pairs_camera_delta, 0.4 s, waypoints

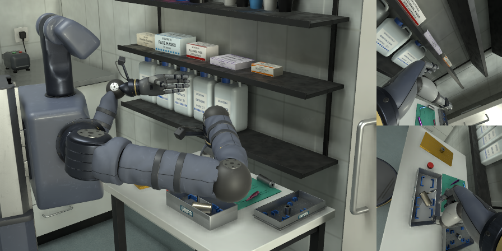R 69 168 1581, 14 99 10, -18 -8 98, 23, tips 15 20 125, 15 73 126, 7 43 74, -10 40 66, -21 39 59. L -45 -154 1908, 78 10 -62, -62 27 -74, 96, tips 15 12 123, 21 -106 124, 4 -106 125, -13 -107 122, -28 -104 102. Camera 1589, -2 -94 -33

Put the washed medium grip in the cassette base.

R: position x=-4 y=+24 z=+35 rotation rx=+2.9 ry=+20.4 rz=+14.8 thumb thumb_x=+0 thumb_y=+0 thumb_z=+0 index index_x=+0 index_y=-1 index_z=+0 middle middle_x=+0 middle_y=+0 middle_z=+0 ring ring_x=+0 ring_y=+0 ring_z=+0 little little_x=+0 little_y=+0 little_z=+0 | L: position x=+0 y=+0 z=+0
